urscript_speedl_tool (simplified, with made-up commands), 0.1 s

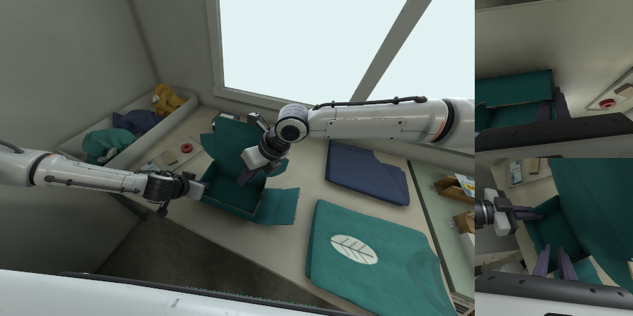R 24 435 288, -33 94 10, 81 23 53, 20. L -133 550 340, 23 81 54, -92 1 39, 9. Base. Head 7 49. Camera 578, 0 75 66, 100 0 0

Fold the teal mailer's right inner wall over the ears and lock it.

right: speedl(in_tool([-0.167, 0.130, -0.090, 0.10, 0.08, 0.84]), a=5)
right: rq_move(215)
left: speedl(in_tool([0.000, 0.000, 0.000, 0.00, 0.00, 0.00]), a=5)
left: rq_move(255)
set_base([0.000, 0.000, 0.00])
set_head([0.00, 0.00])
